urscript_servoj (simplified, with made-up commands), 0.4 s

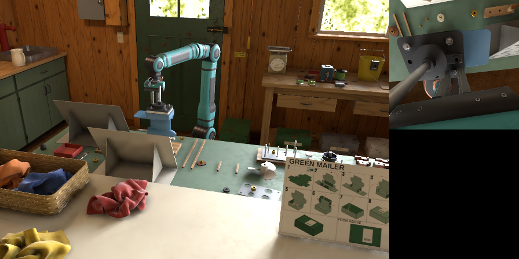R joints 24 -8 100 0 87 150, 534 -206 281, 0 0 -100, 10 -99 0, 18. Base. Camera 2325 427 967, -89 -20 -41, -22 97 2
servoj([0.4117, -0.1364, 1.7504, 0.0024, 1.5251, 2.6247])
rq_move(214)
set_base([0.000, 0.000, 0.0000])

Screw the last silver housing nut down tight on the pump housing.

servoj([0.4163, -0.1282, 1.7433, 0.0022, 1.5301, 1.6893])
rq_move(215)
set_base([0.000, 0.000, 0.0001])
